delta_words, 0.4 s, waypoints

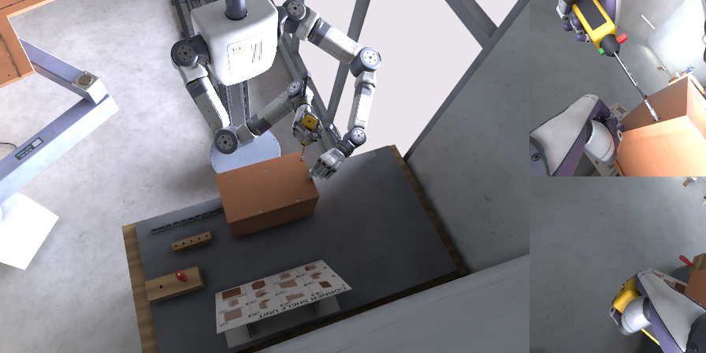R 173 958 591, 65 -9 -76, -76 -18 -63, 0, tips 24 50 100, 19 49 118, 6 30 85, -8 26 86, -22 38 100. L 171 1189 560, -58 62 -53, 39 78 48, 0, tips 21 -44 80, 17 -50 125, 6 -44 74, -10 -40 66, -23 -38 59. Base. Camera 1412, 0 90 43, 100 0 0

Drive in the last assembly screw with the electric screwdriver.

R right 1 down 8 near 1 tipaway 0t502527478i500487493m500499491r501494487l504497497 L left 1 down 5 near 1 tipaway 0t500500500i499499500m500500500r500500501l500500500 B500500500
